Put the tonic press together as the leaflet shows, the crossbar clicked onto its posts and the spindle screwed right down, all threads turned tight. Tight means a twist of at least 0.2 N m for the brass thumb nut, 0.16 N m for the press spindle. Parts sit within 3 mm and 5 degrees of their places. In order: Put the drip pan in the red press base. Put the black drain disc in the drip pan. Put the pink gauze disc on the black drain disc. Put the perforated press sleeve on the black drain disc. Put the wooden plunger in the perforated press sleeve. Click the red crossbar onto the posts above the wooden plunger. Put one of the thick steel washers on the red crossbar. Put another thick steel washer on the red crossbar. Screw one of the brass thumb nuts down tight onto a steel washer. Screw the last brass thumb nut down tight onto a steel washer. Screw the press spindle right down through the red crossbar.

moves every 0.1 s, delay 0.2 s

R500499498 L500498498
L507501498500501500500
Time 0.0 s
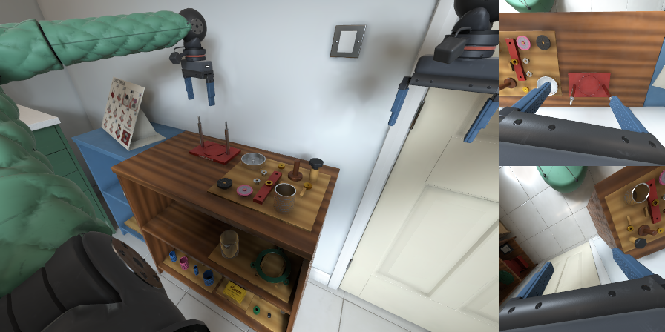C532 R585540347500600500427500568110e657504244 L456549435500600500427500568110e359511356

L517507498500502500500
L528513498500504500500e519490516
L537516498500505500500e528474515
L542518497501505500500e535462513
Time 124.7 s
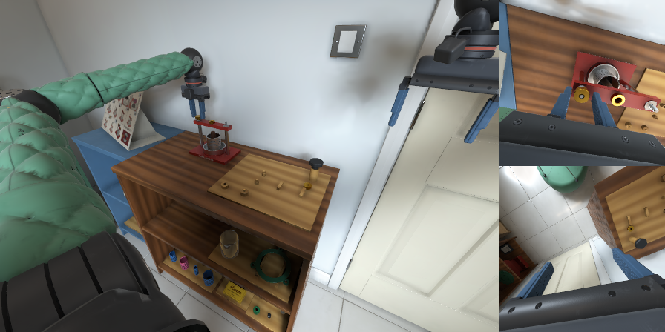C532 R585540346500600500427500568110e657504244 L444575468500600499589500453038e364538371

L499498498501448501500
L499498497501447501500
L499498497500448500500
L499498498500448500500
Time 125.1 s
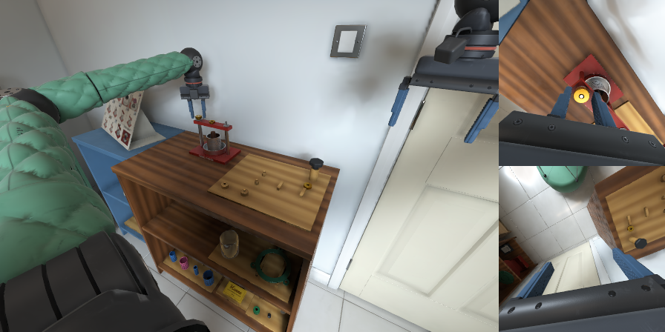C532 R585540346500600500427500568110e657504244 L444575468500600500598500520038e364537371

L498498498500447501500
L498498497501446501500
L499497497501448501500
L499498497501447500500
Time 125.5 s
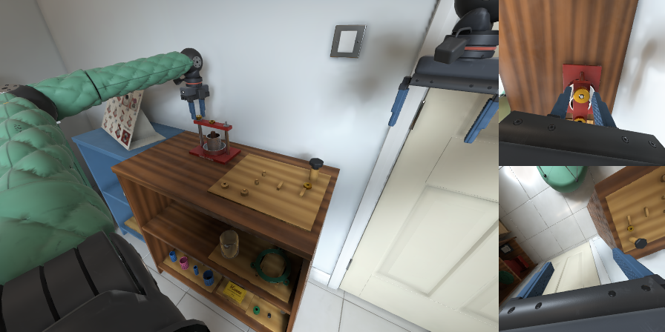C532 R585540346500600500427500568110e657504244 L444575468500600500556500583038e364535370

L499498498500448500500
L499499497500447500500
L499498497500447501500
L499498497501446501500
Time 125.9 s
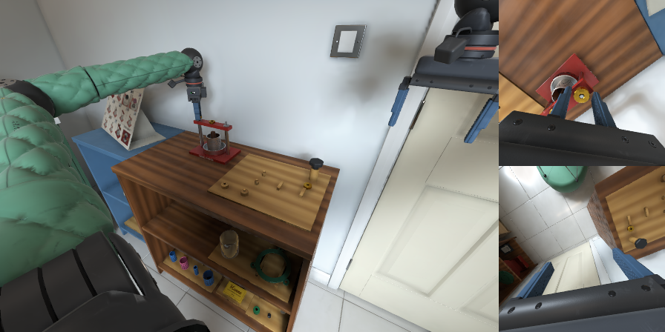C532 R585540346500600500427500568110e658504244 L444575468499600500482500598038e364533370

L499497498501447500500
L499498497500452500480
L499498498500477500500
L499498498500505500500
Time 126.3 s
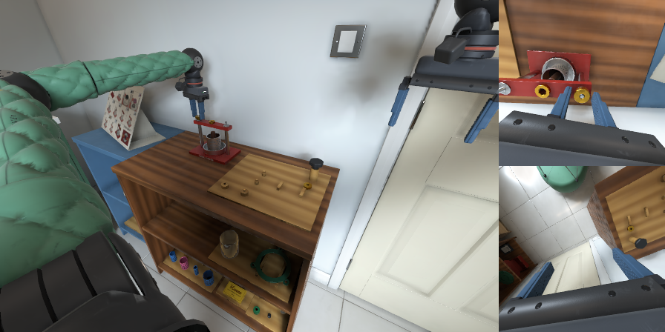C532 R585540346500600500427500568110e657504244 L444575468498600500418499557038e365528369

L499498498500531500500
L499498498500546500500
L499498498500553499491
L499498498500554499500
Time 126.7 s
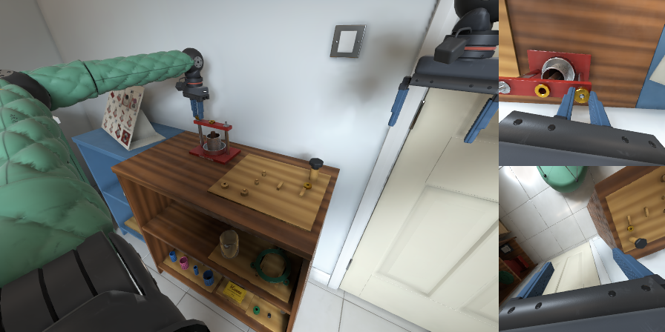C532 R585540346500600500427500568110e657504244 L444575468498600500428499569026e365528369

L499498498500553499500
L499498498500552499500
L499498498499554499500
L500498497499552500500
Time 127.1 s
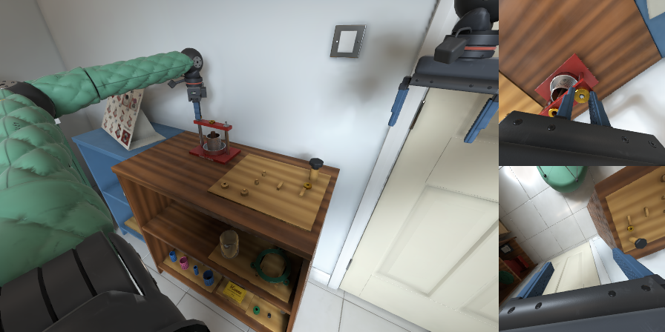C532 R585540346500600500427500568110e657504244 L444575468499600501498499600026e364533370

L500498497500553500500
L500498497500553499500
L499498497500554499500
L499498497500552499500
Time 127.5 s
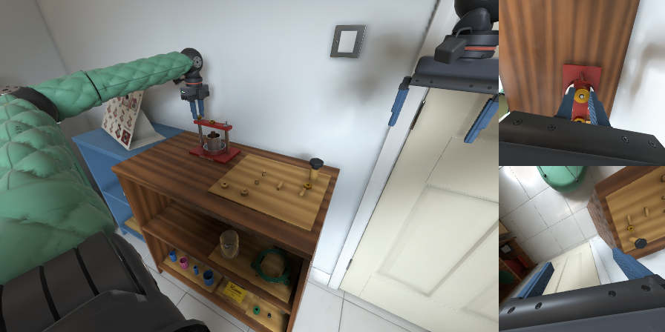C532 R585540346500600500427500568110e658504244 L444575468500600500569500573026e364536370

L499498497500486500500
hold
hold
hold
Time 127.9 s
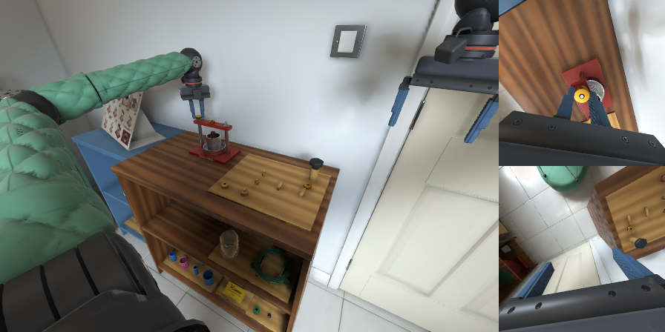C532 R585540346500600500427500568110e658504244 L444575468500600500587500550027e364538371

hold
L499498498500508500500
L499498498500517500500
L499498497500521500500
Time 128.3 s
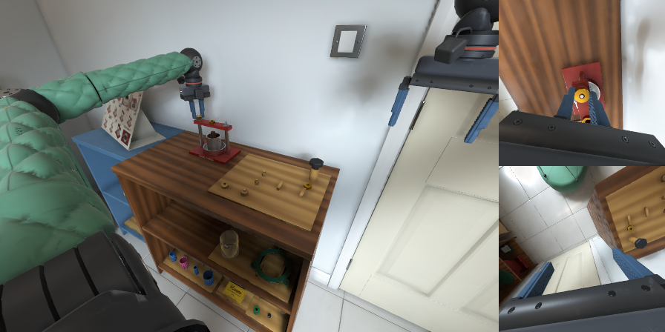C532 R585540346500600500427500568110e658504244 L444575468500600500581500559026e364538371

L499498497501522500500
L499498497501523500500
L499498498500522500500
L499498498500513500500
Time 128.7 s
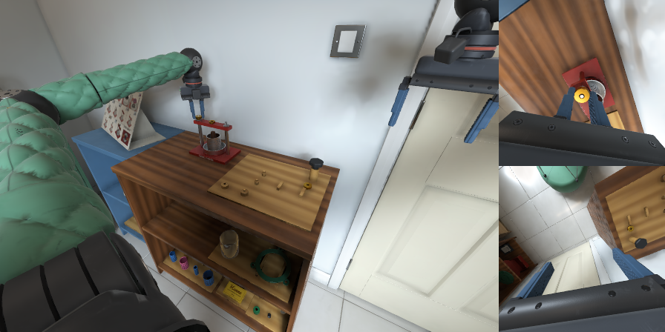C532 R585540346500600500427500568110e657504244 L444575468500600500595500533027e364538371

L500498497500505500500
hold
hold
L499498497500500500500
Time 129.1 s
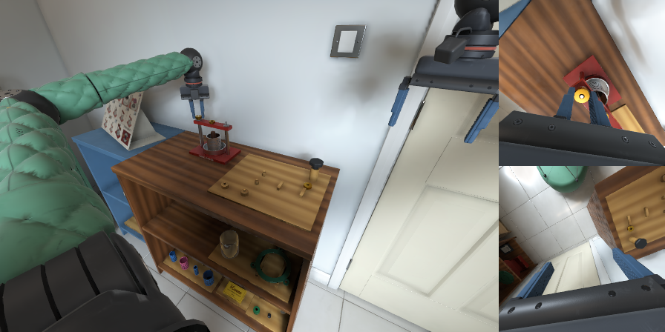C532 R585540346500600500427500568110e658504244 L444575468500600500598500517027e364538371

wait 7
L499498497500500500511
hold
hold
hold
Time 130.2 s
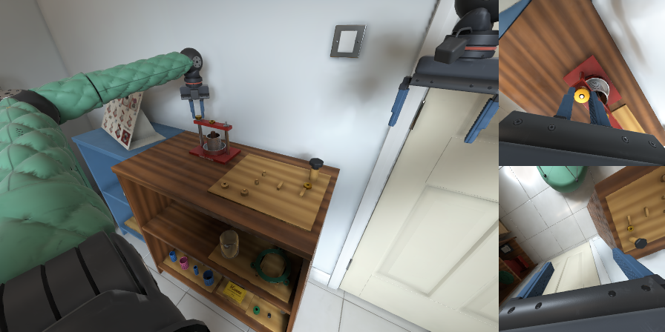C532 R585540346500600500427500568110e658504244 L444575468500600500598500517027e364538371

L500495497
L502485496500501500500
L508475491500503500500
L524473480500505500500
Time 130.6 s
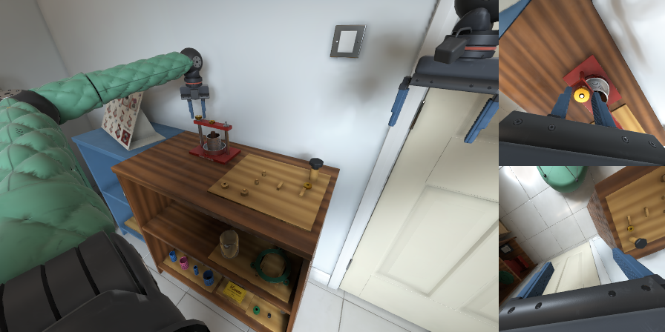C532 R585540346500600500427500568110e658504244 L444574468500600500598500517038e364538371

L539479470500507500500
L548490464500509500500
L551501462500510500500
L553507460500510499500
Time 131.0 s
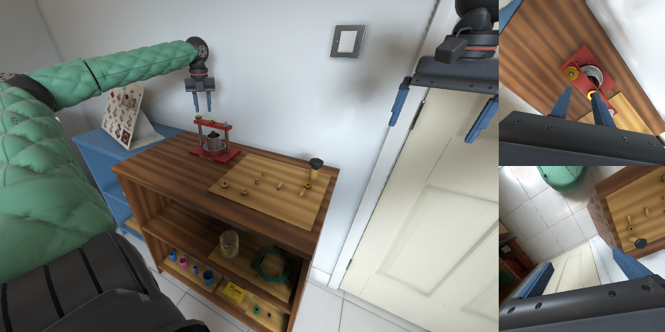C532 R585540346500600500427500568110e658504244 L454565461500600500599500510038e366528371

L553509460500510499500
L552509461500510499500
L553508460500510499500
L555508459500510499500
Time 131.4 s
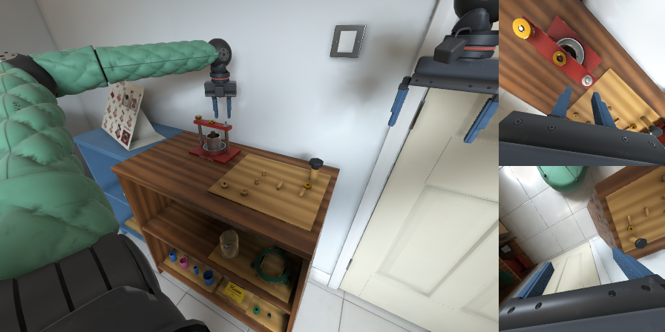C532 R585540347500600500427500568110e657504244 L476568445500600501600500496038e372518372

L555509460499511499500
L553509461499511499500
L553509461500510499500
L553509461500510499500
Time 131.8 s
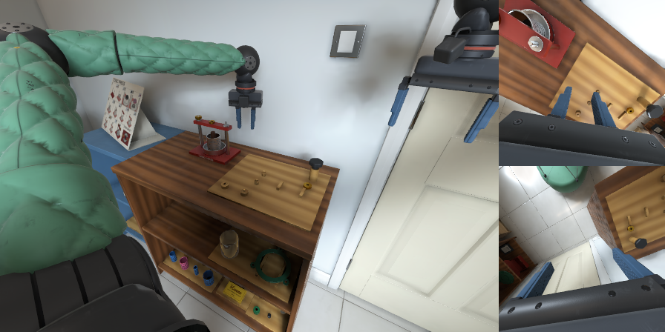C532 R585540347500600500427500568110e657504244 L498572429500600500598500481038e383505376

L554510461500510499500
L554512461500510499500
L552515462500510499500
L550523463500510499500
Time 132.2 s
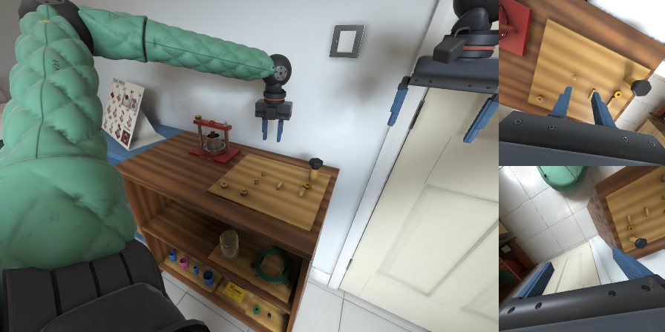C532 R585540347500600500427500568110e657504244 L521577412500600500594500466038e401494380

L545530467500508499500
L536539473500506499500
L526544481500505499500
L513539490
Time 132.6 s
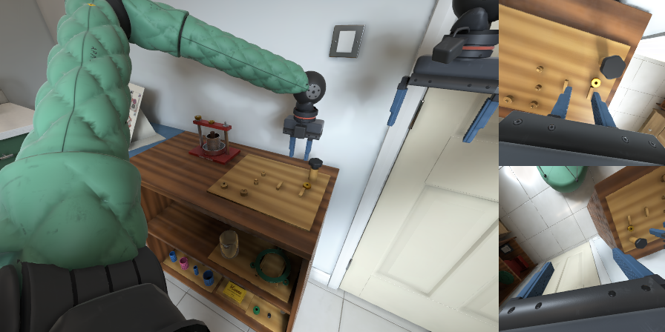C532 R585540347500600500427500568110e656504245 L541587397500600500589500454038e423487385

L504527496
L500515498
L500508499
L500503499500500500500
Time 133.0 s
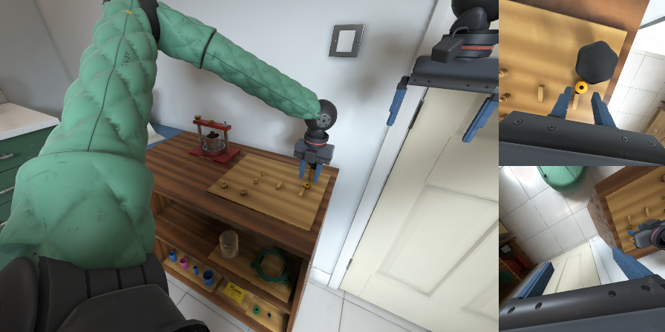C532 R584540347500600500427500568110e656504244 L548603392500600500586500450038e435490389

hold
hold
hold
hold
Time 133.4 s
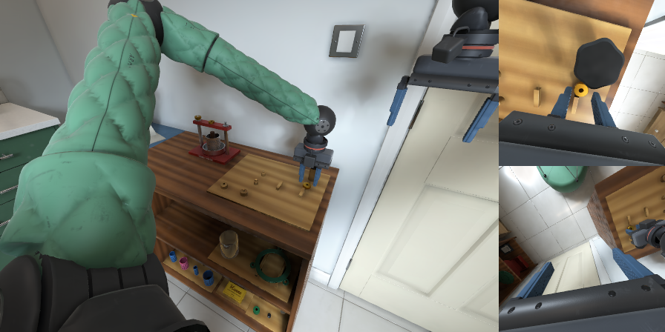C532 R585540347500600500427500568110e656504244 L548606392500600500586500450038e436491390

L500499499
L500500500
L500502500
L500502500
L500502500
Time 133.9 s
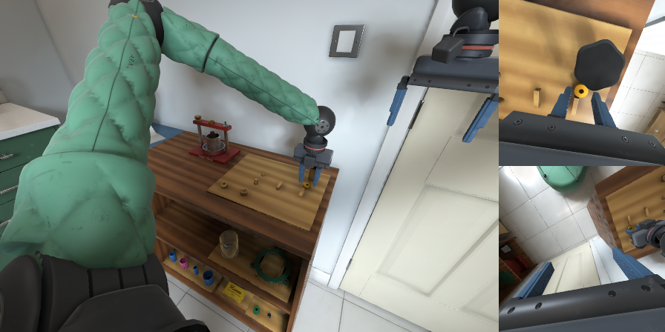C532 R584540347500600500427500568110e656504245 L548607393500600500586500450038e436491390

L500502499
L500503499
L500504499
L500504499
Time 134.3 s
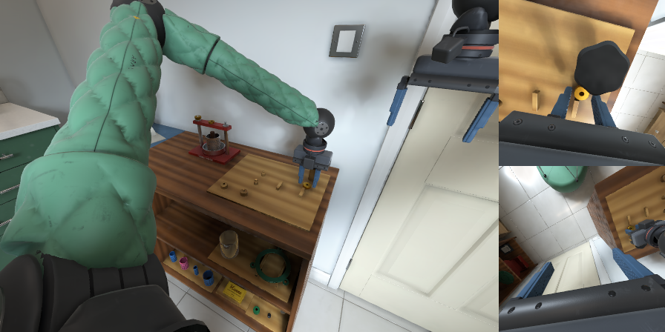C532 R584540347500600500427500568110e656504244 L548608393500600500586500450038e437492390

L500503498
L500502498
hold
hold
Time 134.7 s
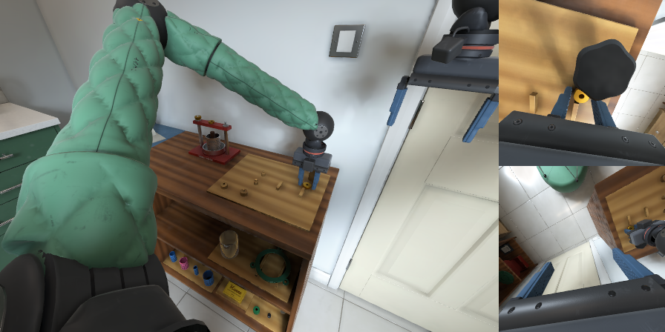C532 R584540347500600500427500568110e656504244 L548611393500600500586500450038e437492391

L500498499500500500484
hold
hold
hold
hold
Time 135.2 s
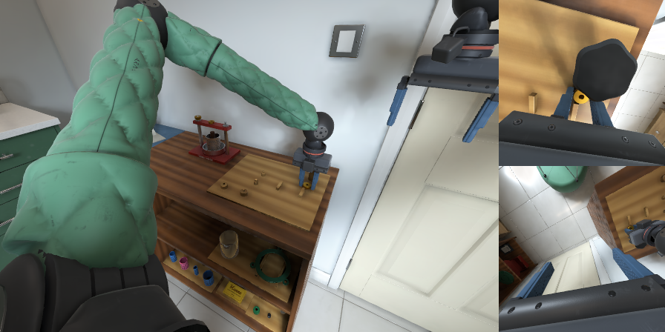C532 R584540347500600500427500568110e656504244 L548611393500600500586500450027e438493391

hold
L499486500500500500494
L496473501
L489460507
L480453514
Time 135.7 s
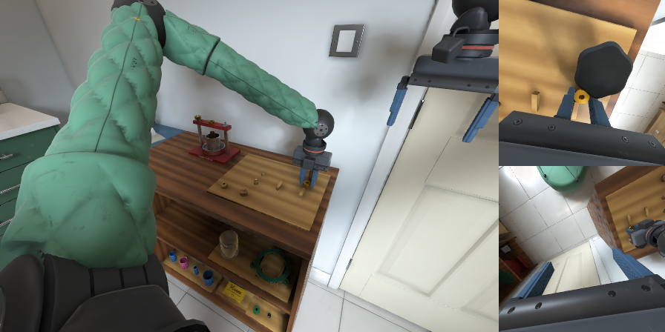C532 R584540347500600500427500568110e656504244 L548607393500600500586499450026e437492391

L470454521e464498490
L462458527
L460467530500498501500
L459474531500494501500
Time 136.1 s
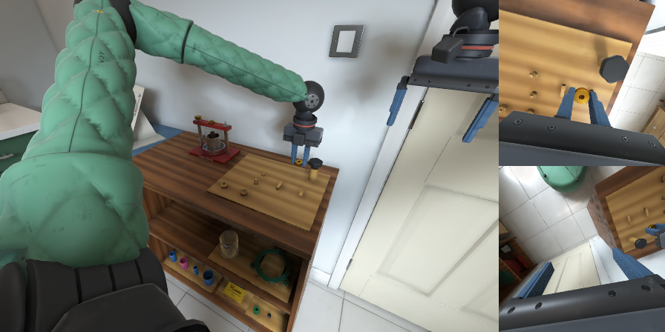C532 R584540347500600500427500568110e656504245 L538589401501600500586499450026e422490386

L462480529501480501500
L464483526501464501500
L467484524500457501500
L468485523500456501500
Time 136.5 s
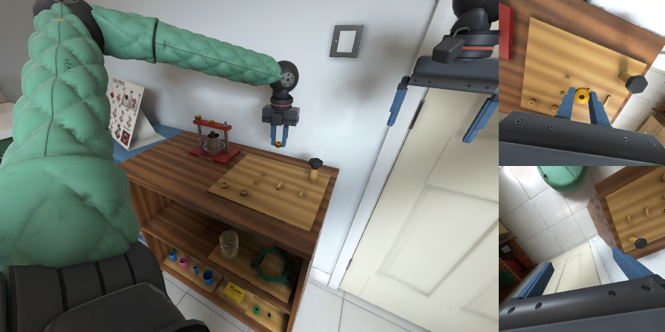C532 R585540347500600500427500568110e657504244 L522579414501600500595499469026e404494381

L467486524500455501500
L466486524500455501500e489495490
L467486524500456501500e492492490
L467485524501456501500
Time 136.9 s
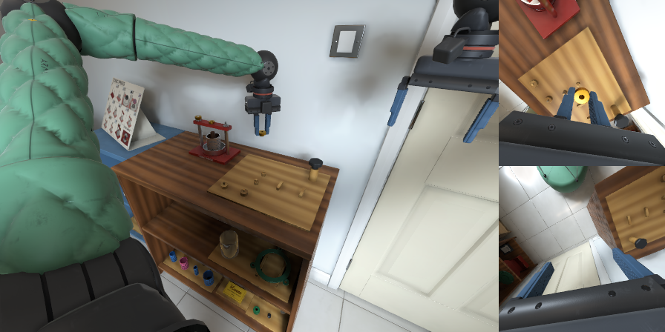C532 R585540347500600500427500568110e657504244 L508574424501600499594500533026e394495376

L467485524501456501500
L468485523500456501500
L467485524500455501500e500488492
L468487523500456501500e502486492
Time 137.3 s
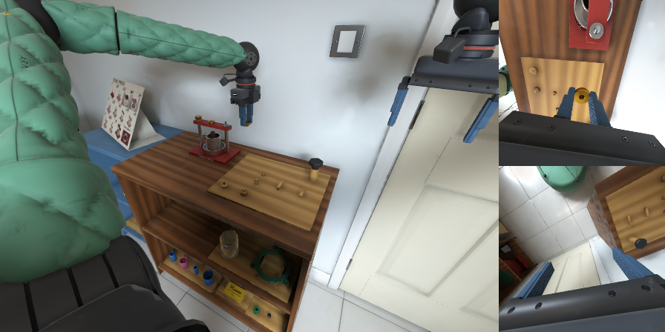C532 R585540347500600500427500568110e657504244 L494568435500600500555500584026e387492371

L468490523500457501500e504488494
L469495522500459501500e505490496
L476503516501469501500e506495500
L485509509501480500500e506499504
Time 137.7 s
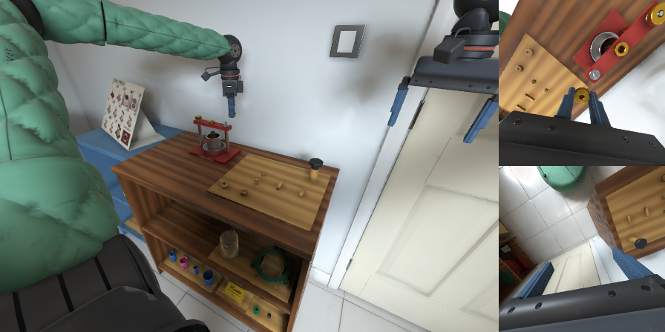C532 R585540347500600500427500568110e657504244 L480564446500600499492501600026e384488366

L493510504500490500500
L498506500
L500503498
L500499498501500500500
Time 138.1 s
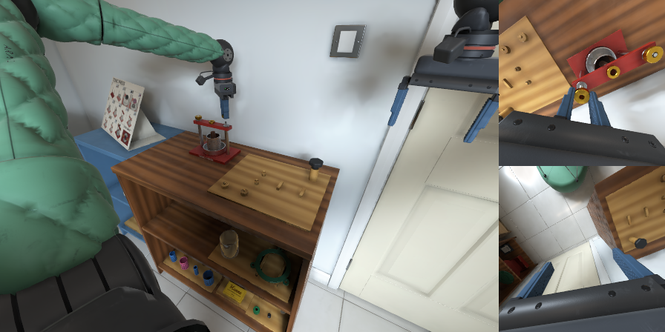C532 R585540347500600500427500568110e657504244 L475568450500600499466501594026e384486364

hold
hold
hold
hold
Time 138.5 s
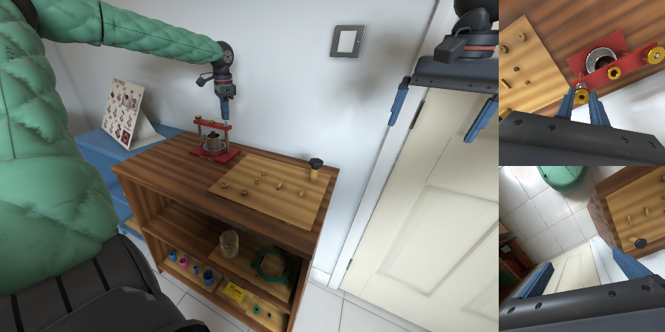C532 R585540346500600500427500568110e657504244 L474569450500600500466500594026e384486364

hold
L500499498
L501501498
L501502499
L500503499
L500503499
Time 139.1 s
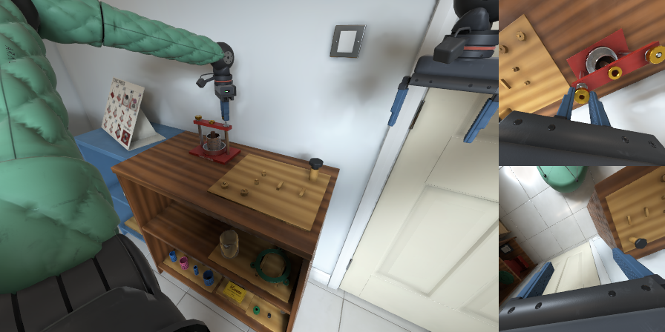C532 R585540347500600500427500568110e657504244 L475570450500600500466500594026e384487365

L500503498
L500502498
L500504498
L500504499
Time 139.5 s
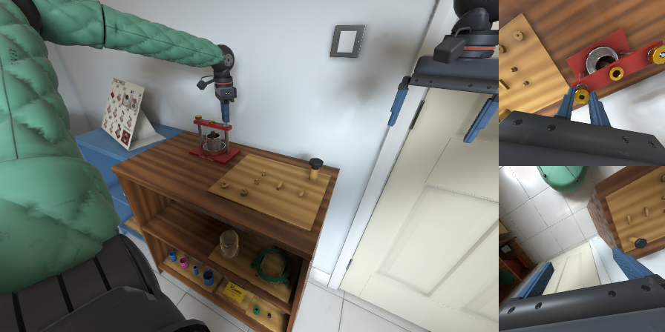C532 R585540347500600500427500568110e657504244 L475572450500600500466500594026e385487365

L500503499
hold
hold
hold
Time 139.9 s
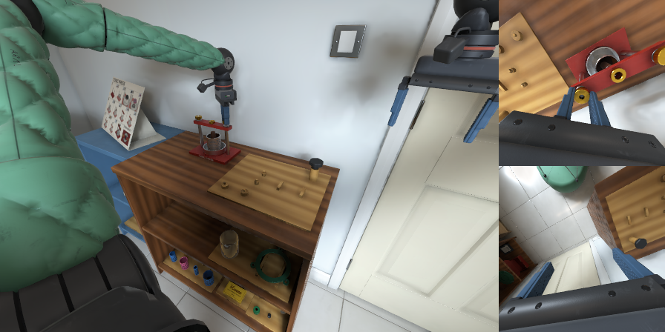C532 R585540347500600500427500568110e657504244 L475574450500600500467500594026e385488366

L501499499500508500490
L501499499500518500500
L501499499500533499500e497518510
L501499499500547499500
L501499498500554499500e493527512
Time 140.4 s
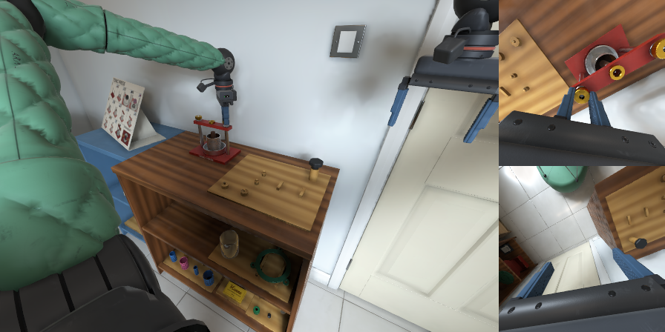C532 R585540347500600500427500568110e657504244 L475574451499600499478500598026e384490367

L501499498500555499500
L501499498500555499500e496524511
L501499498499556499500
L501499498499556499500
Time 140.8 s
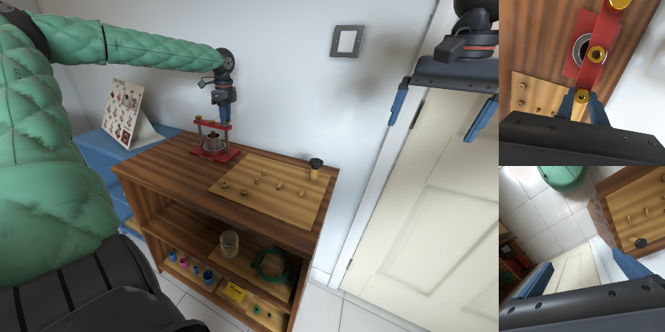C532 R585540347500600500427500568110e657504244 L475574450499600500549501587026e379500369

L501499498499556499500e499519509
L500499498500556499500
L500499498500556499500
L500499498500555499500
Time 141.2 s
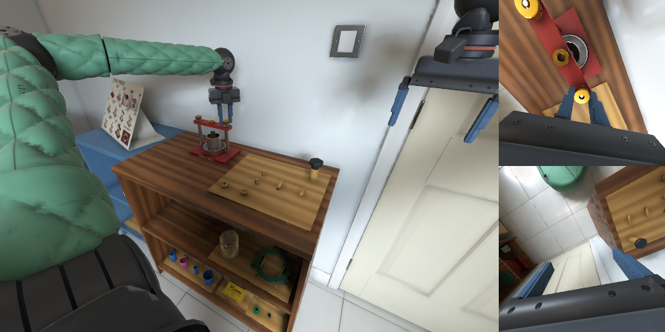C532 R585540346500600500427500568110e657504244 L475574450499600499597501524026e376509372

L500499498499551499500
L500499498499533499500
hold
hold
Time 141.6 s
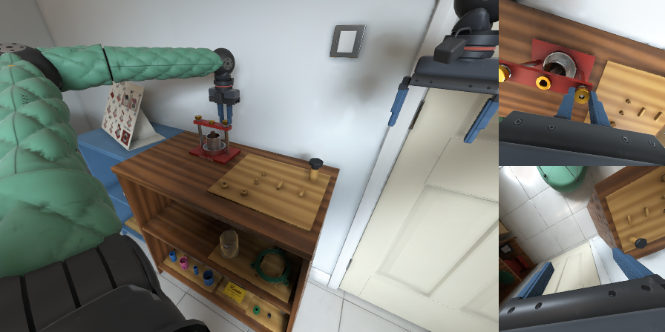C532 R585540346500600500427500568110e657504244 L475574450499600500585501447026e374516373

hold
L500499498500492500512
L500499498500482500500
L500499498500467499500e508487501
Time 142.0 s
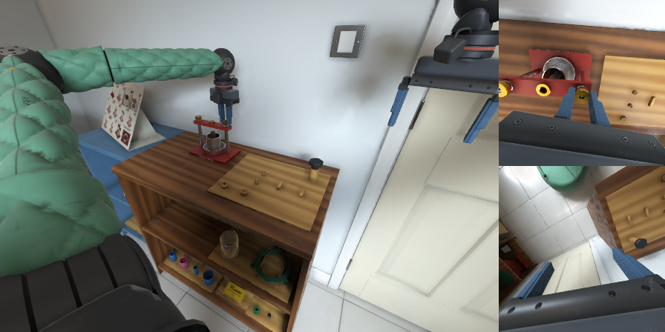C532 R585540347500600500427500568110e657504244 L475574451499600499578500438026e374517374

L500498498500453500500
L499497498501446500500
L500497498501444500500
L500497498500445500500
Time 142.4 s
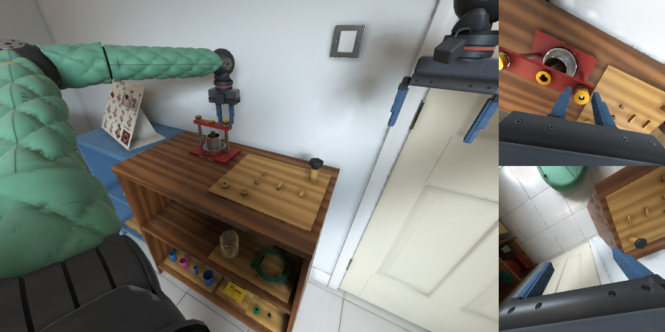C532 R585540347500600500427500568110e657504244 L475575450500600499598500479038e375513373

L499498499500445501500e514477500
L499498499500446501500
L500498498501445500500e515475498
L500498498501445500500
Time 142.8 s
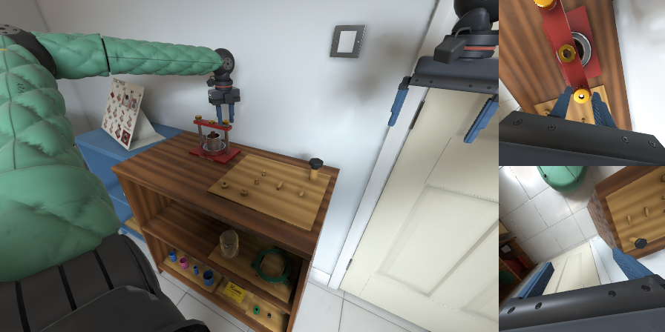C532 R585540346500600500427500568110e657504244 L475574450500600500582500557038e377506371

L500497498500445500500
L499498498500446500500e519475499
L499498499500446501500
L500497499501445501500e524472498
